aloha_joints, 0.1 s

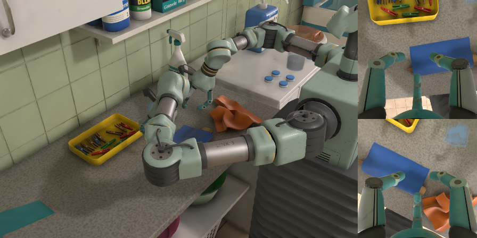R joints 92 13 -87 100 -138 96 -31, 537 57 154, 36 20 -91, 3 -98 -21, 60, tips 0 -38 146, 33 19 146, -33 19 146. L joints 83 56 -75 119 -141 104 -38, 523 269 155, 41 -5 -91, 37 -91 21, 60, tips 0 38 147, 33 -19 147, -33 -20 147. Torso joints 378. Camera -182 974 920, 53 -62 -59, -77 -64 -2
[1.452, 0.984, -1.303, 2.068, -2.466, 1.818, -0.659, 0.43, 0.000, 0.038, 0.147, 0.033, -0.019, 0.147, -0.033, -0.020, 0.147, 1.600, 0.222, -1.511, 1.737, -2.402, 1.682, -0.535, 0.42, 0.000, -0.038, 0.146, 0.033, 0.019, 0.146, -0.033, 0.019, 0.146, 0.378]

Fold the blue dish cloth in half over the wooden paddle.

done
